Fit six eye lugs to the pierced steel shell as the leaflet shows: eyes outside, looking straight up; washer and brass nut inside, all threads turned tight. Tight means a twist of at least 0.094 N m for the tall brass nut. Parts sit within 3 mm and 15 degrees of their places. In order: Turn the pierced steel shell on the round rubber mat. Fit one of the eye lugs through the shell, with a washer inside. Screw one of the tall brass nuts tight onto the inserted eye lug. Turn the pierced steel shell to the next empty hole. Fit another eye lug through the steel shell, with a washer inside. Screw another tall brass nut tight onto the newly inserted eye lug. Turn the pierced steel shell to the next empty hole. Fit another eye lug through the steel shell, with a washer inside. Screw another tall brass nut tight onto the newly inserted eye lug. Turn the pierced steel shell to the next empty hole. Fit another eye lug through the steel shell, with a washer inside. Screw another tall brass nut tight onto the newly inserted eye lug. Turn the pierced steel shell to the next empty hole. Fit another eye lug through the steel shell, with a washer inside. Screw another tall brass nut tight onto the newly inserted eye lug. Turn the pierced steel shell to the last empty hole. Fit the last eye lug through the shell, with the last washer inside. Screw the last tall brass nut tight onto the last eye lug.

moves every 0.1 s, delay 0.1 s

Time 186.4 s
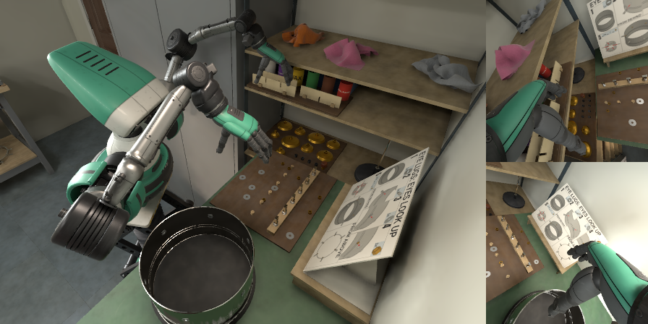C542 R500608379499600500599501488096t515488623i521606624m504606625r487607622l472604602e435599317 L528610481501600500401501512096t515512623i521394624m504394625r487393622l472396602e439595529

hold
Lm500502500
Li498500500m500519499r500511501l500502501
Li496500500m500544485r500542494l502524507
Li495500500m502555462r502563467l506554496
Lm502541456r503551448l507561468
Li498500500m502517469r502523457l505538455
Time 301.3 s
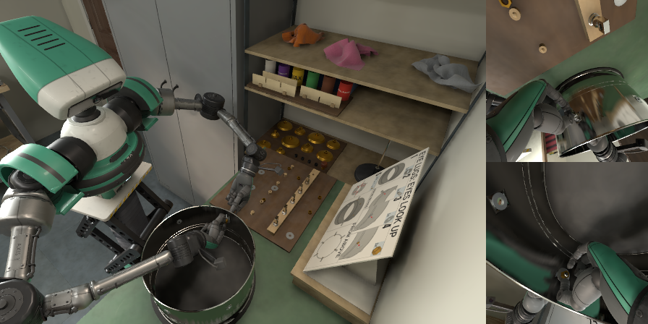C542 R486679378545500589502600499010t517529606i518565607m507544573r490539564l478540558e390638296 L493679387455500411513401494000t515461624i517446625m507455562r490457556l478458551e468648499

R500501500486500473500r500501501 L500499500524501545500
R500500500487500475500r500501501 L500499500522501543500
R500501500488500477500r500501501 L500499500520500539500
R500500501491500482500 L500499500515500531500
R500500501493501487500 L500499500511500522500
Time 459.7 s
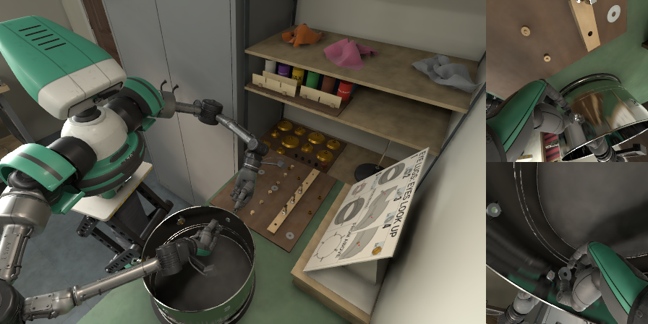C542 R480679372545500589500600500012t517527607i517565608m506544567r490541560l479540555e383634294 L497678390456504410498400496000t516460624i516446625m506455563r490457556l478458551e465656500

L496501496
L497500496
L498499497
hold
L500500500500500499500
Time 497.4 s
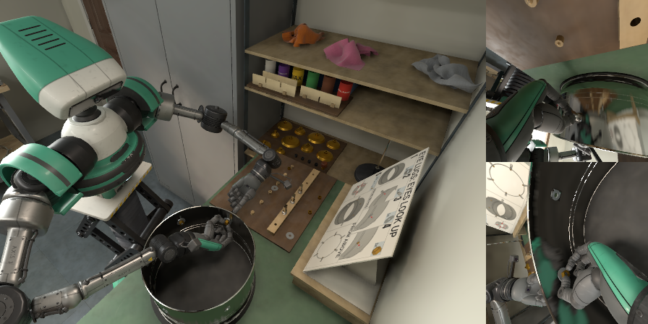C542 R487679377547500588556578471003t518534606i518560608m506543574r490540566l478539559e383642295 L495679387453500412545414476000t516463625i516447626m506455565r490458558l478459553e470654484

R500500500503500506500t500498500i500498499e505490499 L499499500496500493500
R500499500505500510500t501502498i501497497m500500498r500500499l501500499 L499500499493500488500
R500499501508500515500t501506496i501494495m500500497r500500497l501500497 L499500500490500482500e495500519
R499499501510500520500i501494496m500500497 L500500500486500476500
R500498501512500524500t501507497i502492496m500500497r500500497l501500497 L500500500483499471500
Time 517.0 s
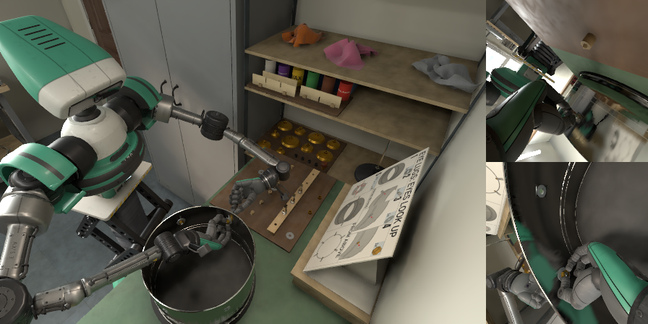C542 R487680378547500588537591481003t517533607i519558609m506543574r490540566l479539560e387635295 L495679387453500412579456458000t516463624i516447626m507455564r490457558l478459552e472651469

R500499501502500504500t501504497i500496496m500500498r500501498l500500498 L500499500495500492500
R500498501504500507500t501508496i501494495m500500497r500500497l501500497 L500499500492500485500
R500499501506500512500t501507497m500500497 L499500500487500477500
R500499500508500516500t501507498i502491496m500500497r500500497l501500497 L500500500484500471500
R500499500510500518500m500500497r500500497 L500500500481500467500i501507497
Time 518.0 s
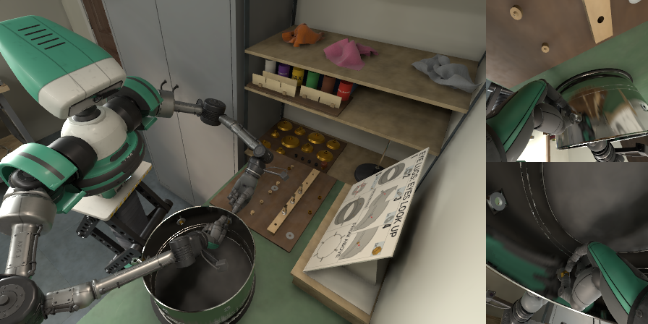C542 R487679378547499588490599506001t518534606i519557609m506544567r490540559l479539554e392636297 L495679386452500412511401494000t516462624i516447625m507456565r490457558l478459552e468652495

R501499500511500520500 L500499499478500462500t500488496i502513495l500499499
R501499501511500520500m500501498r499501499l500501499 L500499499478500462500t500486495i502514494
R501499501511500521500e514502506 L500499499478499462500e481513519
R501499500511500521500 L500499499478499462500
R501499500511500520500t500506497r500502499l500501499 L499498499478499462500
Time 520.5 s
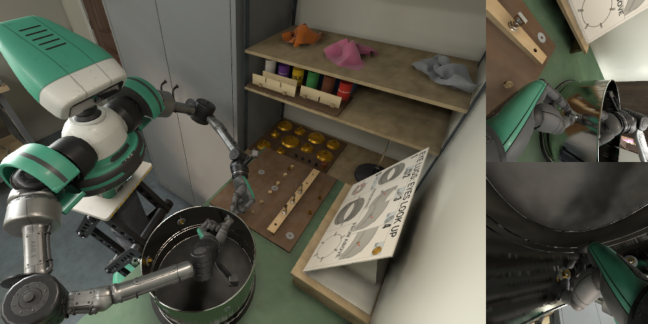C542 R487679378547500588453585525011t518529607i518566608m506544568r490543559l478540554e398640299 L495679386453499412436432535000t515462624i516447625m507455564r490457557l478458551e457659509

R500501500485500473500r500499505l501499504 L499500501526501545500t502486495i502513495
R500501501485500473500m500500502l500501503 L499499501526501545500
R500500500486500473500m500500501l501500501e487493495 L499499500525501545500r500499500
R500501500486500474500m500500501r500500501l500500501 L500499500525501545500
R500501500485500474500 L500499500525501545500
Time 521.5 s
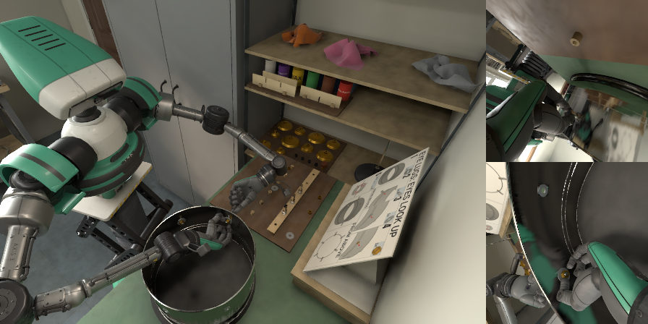C542 R487680378546499589544587478010t517529607i518565608m506543574r490540566l478539560e386637295 L495679386453500412573443461000t515462624i516447625m507455563r490457556l478458551e473650474

R500499500497501494500 L500499500504500509500
L500500500t502491497i501509497
Lt502494498i501505498l500500501
Lm500500501r500501501
R500500499500500501500t500503500i500496500 Li501506498m500500502
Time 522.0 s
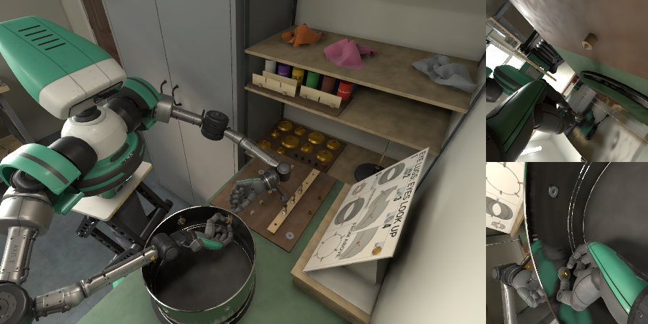C542 R487680378547499588552581473010t517529607i518565608m506543574r490540566l478539560e385640295 L495679386453500412581459457000t515462624i516447626m507455563r490457556l478458551e473650468

R500500499501500503500t500505500i500495500 L500500500499500499500r500501501l501501501
R500500500502500505500i500495500 L500500500499500498500
R500500501503500506500i501495500e506490500 L500499500499500497500
R500499501503500506500t500498500i501495500 L500499501499500497500
R500499500502500504500t500496500i501495500 L500500500498500497500
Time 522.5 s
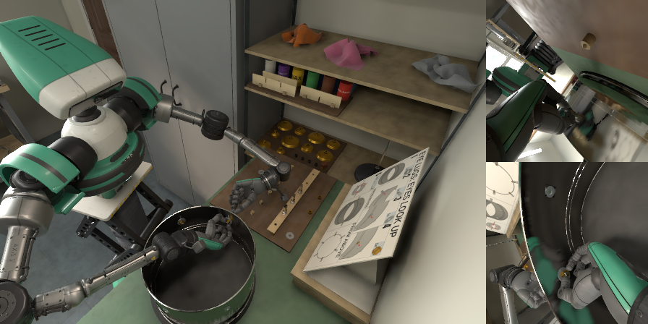C542 R487680378547500588547585475003t517533607i518560608m506543574r490540566l478539560e386637295 L495679386453500412580457457000t515462624i516447626m507455565r490458557l478459552e473650468

R500500500502500503500t500500498i500498498 L500501500498500496500
R500499500503500505500t501505498i501496497m500500498r500500498l501501498 L500500500495500492500
R500499501504499508500t501508497i501494496m500500497r500500497 L499499501492500486500
R500499501506500512500m500500497l501500497 L499500501488500479500
R500499501509500516500t501507497i501492496m500500497r500500497l501500497 L500500501484500472500
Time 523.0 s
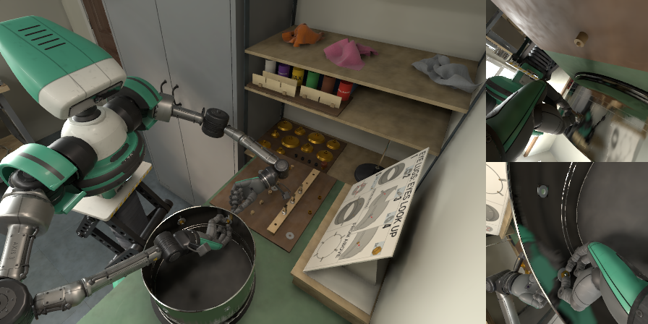C542 R488680378547500588539590480002t518533606i519557608m506543572r490540564l479540558e388635295 L495679386453500412573444461000t516462624i516446626m507455565r490458557l478459552e473650473

R500499501511500520500m500500497r500500497 L500500500481500466500i501507498e496497538
R500499501512500522500i502491495m500500497r500500497l500500498 L500500500480499463500t500492498i502508497
R500499501512500522500m500500497r500500497l500500498 L500500500479499462500t500491497i502510496m500500499l500499500
R500499501512500522500 L501499500479500462500t500489497i502511496r500499499l500499499
R500498500512499522500i501491495m500500497r500501497l500501498 L501499499479500462500t500488496i501512496
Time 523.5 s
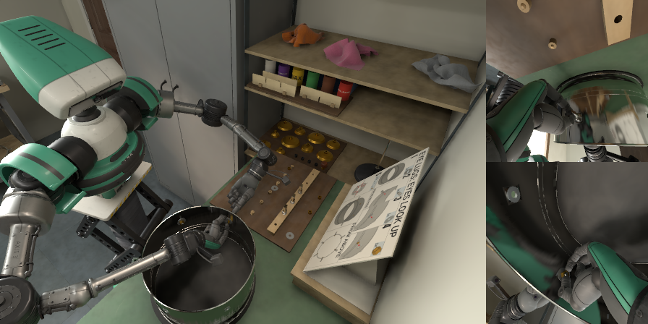C542 R487679378547500588505600497001t518534606i519558608m506544568r490540560l479539554e391635296 L495679386453500412525404487000t516462624i517447625m507455565r490458557l478459552e470650491

R501498500512499522500 L501500499479500462500t500486495i502513495m500500499e484506531
R501499501512500522500m500500497l500501498 L500500500478500462500
R501499501512500522500 L500499500478499462500r500500499
R501499500512500522500m500501498r499501499l500501499 L500499499478499462500
R501499500512500523500e515503507 L500499499478499463500
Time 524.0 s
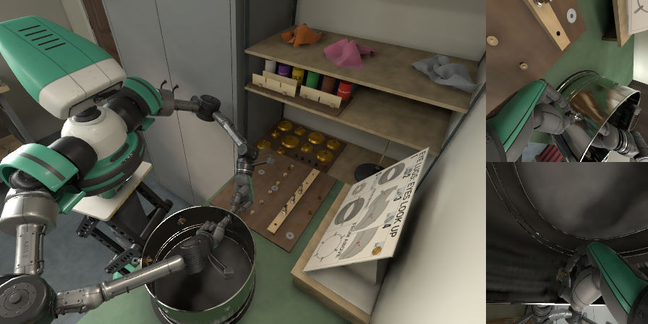C542 R487679378547500588466592518001t518534606i519558608m506544564r490541557l478541552e396638298 L495679386452500412458412523000t516462624i517447626m507455563r490457556l478458551e461655506

R501499500512500523500 L500498499478500463500
R501499501512500522500m500501500r500502499 L500498499478500463500
R500499501511500520500 L500498499479499465500
R500499501509500518500 L500499500481499470500
R500499501507500514500 L500500500485499477500
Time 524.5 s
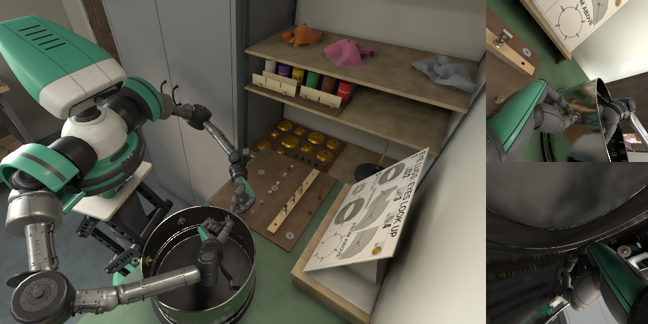C542 R488678378547500588434567535002t518535605i519558609m506545563r490543556l478542551e403640302 L495679386452501412416470545000t515462624i517447626m507455563r490457556l478458551e448670508

R500500501505500510500e504509505 L500499500489499483500t501489496i501511496
R500500501503500505500 L500499500494500491500t501493498i500507498
Lt501494498i501505498r500500501
Lt501493498i501508497m500500501
Rt500505498 Lt501491497i501510496r499500500
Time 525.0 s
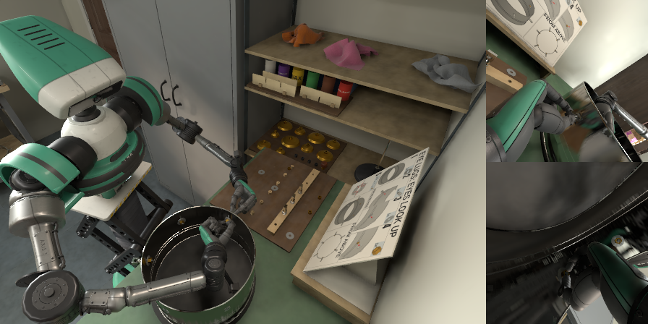C542 R488678378547499588425553540002t518534605i519558609m506545563r490543556l478542551e405643304 L495679386453500412412500547000t515462624i516447626m507455563r490457556l478458551e439683501

R500500501t500504499i501493496 Lt501488496i502511496m499500500
Rt500501500i500498499 L500499501501500502500t501487495i502513495m500500499
R499500500499500498500t500499500i500501500 L500499501502500504500t502486495i503514495
R499500500497500495500t500498500i500502500 L499500500505500509500i502513495
R499500500494500491500t500497501i500502500 L499500500509500515500
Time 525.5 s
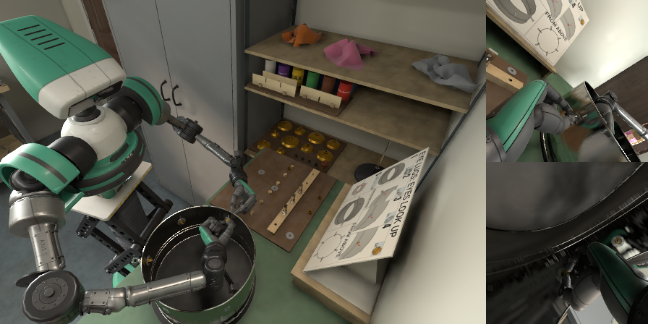C542 R488678378547499588426554540003t518534606i519558609m506545563r490543556l478542551e405643304 L495679386453500412412497547000t515462624i517447625m507455563r489457556l478458551e440682502

R500500500491500485500t500497501i500503500 L498499500514501524500e532459521
R500500500489500480500t500495501i499506500m500499502r500499502l500499501 L498500500518501532500
R499500500488500477500t500498499i499505499m500498506r500498504 L498501500522501539500
R499500499487500475500t500499499i499503499m500498507r500496505l501498505 L499501501524500542500
R499501499486500474500t500501500m500499507r500499506l501499503 L499501501525500543500
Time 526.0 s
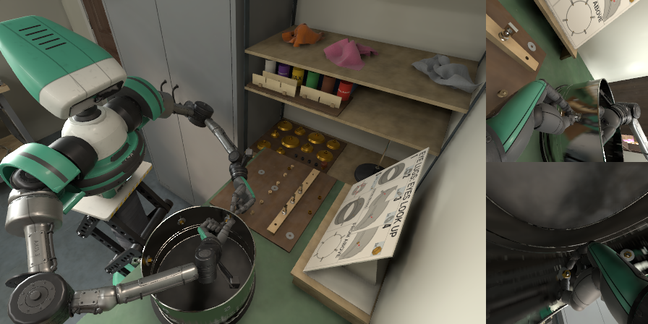C542 R488678378547500588445578529011t518529606i518565608m506544565r490542558l478541552e400641301 L495679386452499412426447541000t515462624i516448625m507455563r489457556l478458551e454662510

R499501500485500473500m500500505r500500504 L499501501526500544500
R499500500485500473500m500501504r500501503l500500502 L500500501526501545500e524481474
R500500500485500473500r500500502 L500499500526501545500
R500501500485500473500r500500502e487494495 L500498500525501545500
R500501500485500473500i500499500l500500502 L500499501525500545500
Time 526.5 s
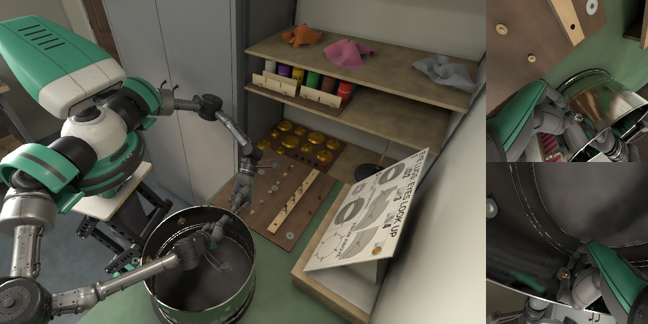C542 R487679378546500589489599506010t518529606i518565608m506544574r490541564l478539557e392639297 L495680386453500412491400505000t515462624i516448625m507455563r489457556l478458551e466650500

R501501500486501474500r500500501 L500499501525500545500
R500501500486501474500 L500499500524501544500
R500501501486500476500l501500501 L500499500522501541500
R500500501488500478500 L500499500520500537500
R500501501491500483500 L500499501515500528500
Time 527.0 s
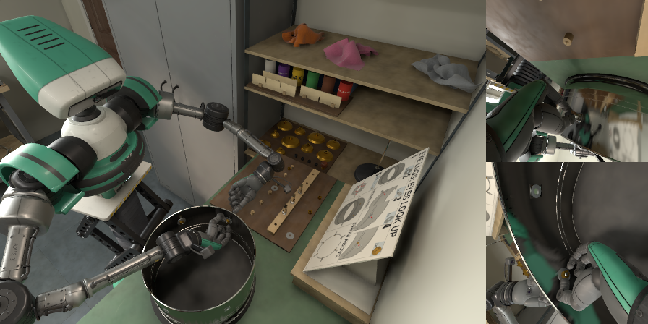C542 R488680378547500588536591481010t518529606i518565608m506544574r490541566l478539559e387637295 L495679386453500412563430466000t515462624i516448625m507455563r489457556l478458551e473649478

R500500500494500488500l500500501 L499499501510500519500
R500500500496500494500 L499500501505500510500
L500500501t503488496i502510496
Lt502492498i501506498
Lt502494498i501505498
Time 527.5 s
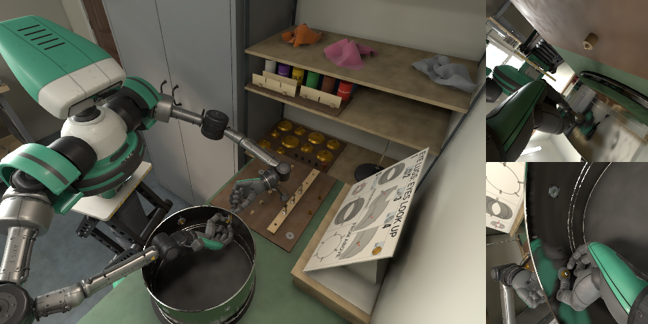C542 R488680378546500589552581473010t518530606i518565608m506544574r490541566l479539560e385640295 L495679386453500412581459457000t515462624i516447625m507455563r489457556l478458551e473650468

Rt500503500i501497500 Lm500500501l501500501
R500500500501500502500t500505500i501495500e502495499 Li501506498r500500501
R500500500502500503500e503493499 L500500500499500499500m500500502l501501501
R500499500502500504500i500495500 L500500500499500498500r500501501
R500499500502500504500t500497500i500495500 L500500501499500498500
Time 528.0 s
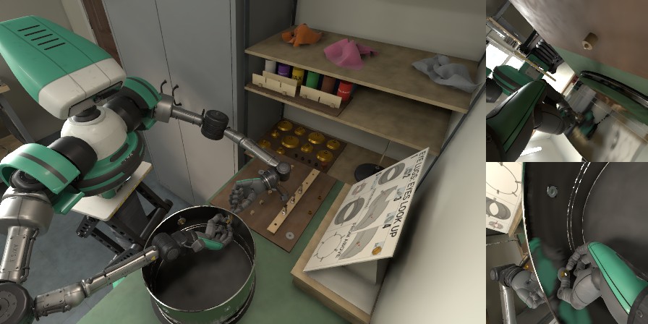C542 R488680378546500589550582474004t518533607i519561608m506544574r490541566l479539560e386639295 L495679386453500412580459457000t516462624i517447626m507455564r490457557l479459552e473650468

R500500500502500503500i500497500 L500500501499500498500
R500500501502500503500t500501498i500498498l500500499 L500500500498500498500
R500499501503500506500t501506498i501496497m500500497r500500497l500500497 L500500500496500494500e502495507
R500499500505500510500t500508497i501494496l501500497 L500500501494500488500
R500499500508500516500m500500497r500500497 L500499501490500481500
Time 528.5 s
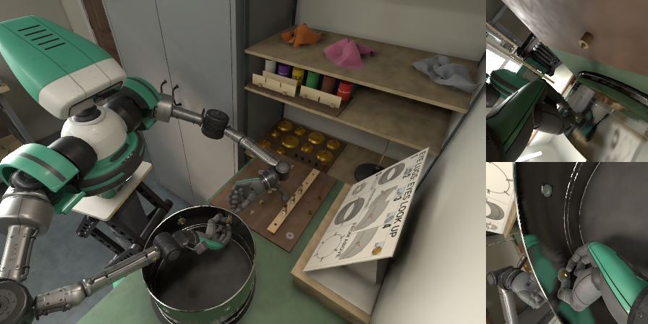C542 R488680378547500588544587477003t518533606i518557607m506544573r490541565l478539559e387637295 L495679386453499412578453459000t516462624i517447626m507455565r490458558l479459552e473650470

R500499500511500522500t501507497i502492496m500500497r500500497l501501498 L500500500487500476500t500493498
R499498501514500526500m500500497l501500498 L501500500484500471500t500492498i501508497
R500498501516500528500m500500497r500500497l500500498 L501500500482500468500t499494498i501507498m500500499r500499499
R500498501517500529500m500500497r500500497l500500498 L500500500481500467500t499493498
R501498501517500530500 L500500500481500467500t500491497i502509497l500499500
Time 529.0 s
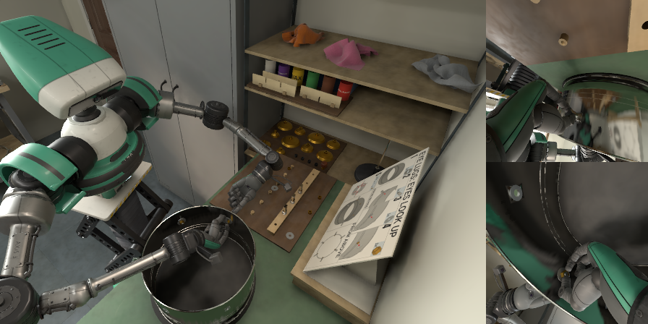C542 R487679378547500588506600496002t517534606i520557608m506544568r490541560l479540555e390636296 L495679386453500412547416475000t516463624i516447626m507455565r490458558l479459552e472649484

R501498501516500530500m500500497r500501497l500501498 L500500500481500467500t500490497i502510496r500500499l500499499e489502533
R501498501516500530500 L500499500481499466500t500488496i502511495m500500499
R501499501516500530500i500492496m500500497l500501498e518504508 L500499500482499467500t501487495i502512495
R501499501516500529500 L500499500482499467500t501485495i502513495
R501499501515500527500m500501499r499501499l500501499 L501500500483500469500
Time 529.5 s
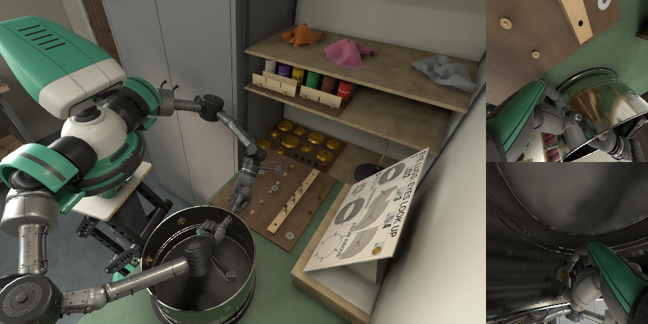C542 R487679378547500588455586524002t518534606i519558608m506544564r490541557l478541552e398639299 L495679386453500412489401506000t516462624i517447625m507455563r490457557l478458551e466651501

R501499501514500525500 L500500500484500473500t500486495r500499499
R501499501511500520500 L500499500487500479500
R500500501508500514500 L500499500491499485500
R500500501504500508500 L500500500495499492500
hold
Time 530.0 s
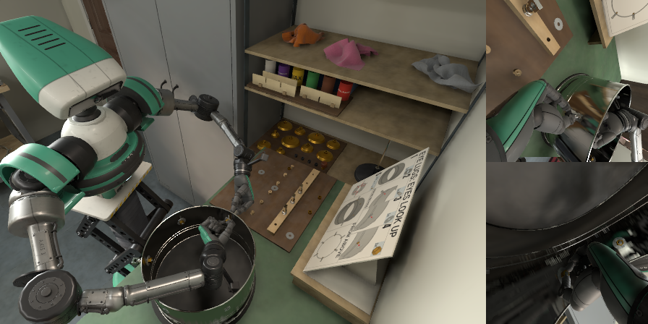C542 R488678378547499588427555539002t518534606i518558608m506545563r490542556l478542551e405642303 L495679386453500412448419528000t516462624i517447626m507455563r490457556l478458551e460655508

Lt500491497i501509497m500499499
Lt500495498i501505498
Rt501505498i501494497r500501500 Lm500500501r500501501l500500501
R500500501499500499500t500502499i500498499 L500500500500500501500t500494498i501507498
R499500500499500498500t500499500i500501500r500499500 L500499500501500503500m500501502r500501501
R499500500497500494500t500498500r500499500 L500499500504500507500
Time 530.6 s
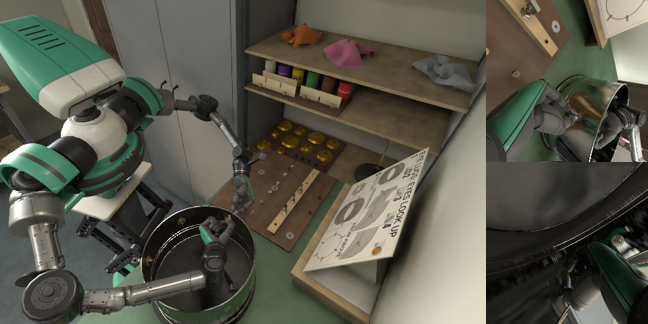C542 R488678378547500588425553540002t518534606i518558608m506545563r490543556l478542551e405642303 L495679386453500412446421529000t516463624i517447626m507455564r490457557l478458552e459656508

R499501500493500488500t500497501i500502500 L499500500507501512500
R500501500489500480500t500497500i500503500 L499500500512501520500
R500500500485500473500t500495501i499506500m500499502r500500501l500499501 L499500501516500528500t501493498i501506498l501501501e515487484
R500500499482500468500t500495501m500499505r500498503 L499500501519500534500t501492498
R499501499481500465500t500499500m500498507r500499506l501498505 L500499500521500537500t501491497i501508497l501500500
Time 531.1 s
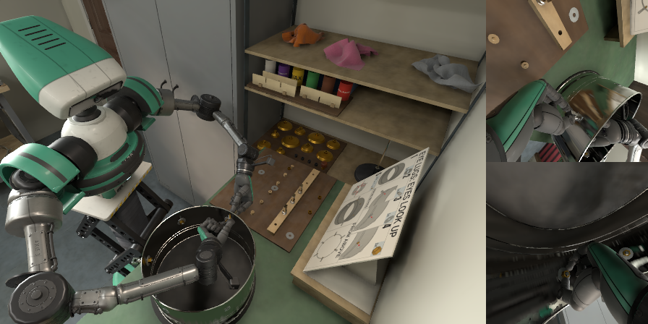C542 R487678378547500588443577530009t518530606i518562608m506545563r490542556l478542551e401640301 L495680386453500412472405515000t515463624i517447626m507456565r490458557l478459552e464652504

R499502500480500463500m500499507r500499504l501499503 L500499500522501539500t501489497i501510496m500500499r500499499l500499499
R500502500479500463500m500500506r500500503l501498504 L500499501522501539500t502488496i502511496
R501501500479500463500t500501500r500500502l501498503 L500500501522501539500t502486495i502512495
R501501500480500464500r500500502e486493495 L500500501521500539500t502485495i502513495m500499499r500500499
R500501500482500468500r500500502l500500502 L500499501519500535500
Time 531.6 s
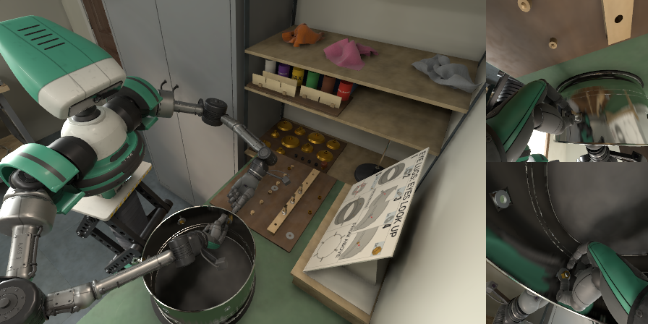C542 R487679378547500588505600497010t518529606i517565608m506543573r490540562l479538557e390637296 L495679386453500412539410479000t515462624i517447626m507456564r490457557l478458552e471649487

R500500501485500472500r500500502 L500499501516501530500l500500499
R500501501488500478500m500500501r500500502e491510499 L500500501513501523500
R500501501491500483500r500500502l500501501 L500500501510500517500
R500500500494501490500 L500500501506500510500t502489496i502510496
R500499500 L500499501502500505500t502493498i501505498
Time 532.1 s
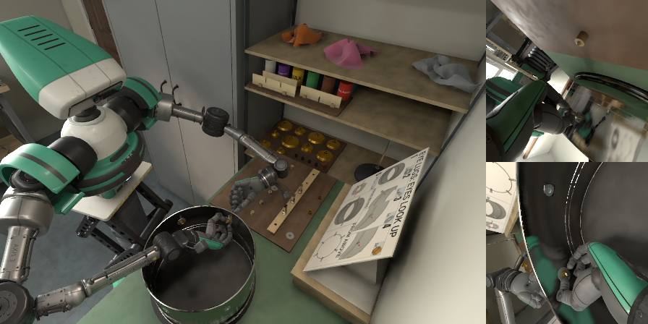C542 R488680378546500589549584475010t518529607i517565608m506543574r490540565l479538559e386639295 L495679386453500412575449459000t515462624i516447626m507455563r490457556l478458551e473650472

R500500500500500499500 Lm500501501r500500501l501500501
Lt502493498i501506498
Lt502492498i501507498
Rt500501500i500498500 Lt501491497i501508497
R500499500501500502500t500505500i501495500 Lt501493498i501506498
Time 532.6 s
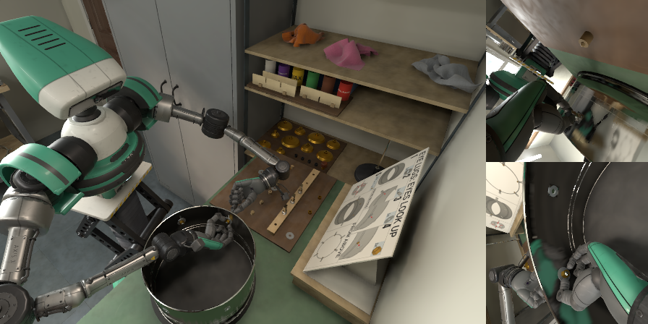C542 R488680378546499589552581473010t518529607i517565608m507543574r490540566l478539559e385640295 L495679386453500412578453458000t515462624i517447626m507456564r490457557l478458551e473650470

R500499500502500505500i501495500 L500500501499500499500l500501501
R500500501503500506500i501494500
R500500501503500506500i501494500 L500500501499500499500m500500501r500501501e501496502
R500500501502500504500t500497500i500495500 L500500500500500499500t501492497i501507497
Rt500499499i500498499 L500500500500500498500
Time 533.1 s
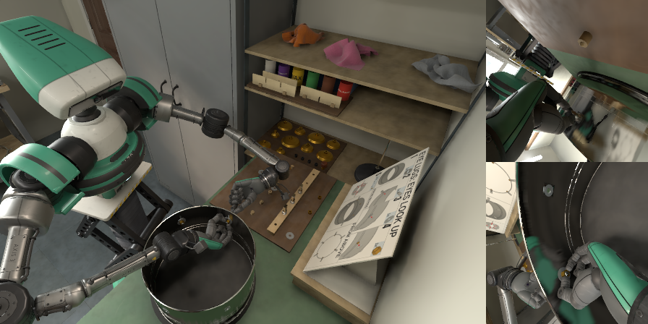C542 R487680378547500588546586476003t518533607i519558609m507543574r490540566l478539559e386638295 L495679386453499412577451459000t515463625i517447626m507456564r490457557l478459552e473649470

Rt500504497i500496496m500500497r500501498l501500498 L500500501497500494500t501493498i500506498
R500499501500500500500t500508496i501494495r500500497 L500500501494500489500
R500499501500500501500t501507497m500500497r500500497l501500497 L500500501490500482500i501506498
Rt501507497i502492496m500500497r500500497 L500500501486500475500
R500500500501500501500m500500497r500500497l501500498 L500500500482500469500
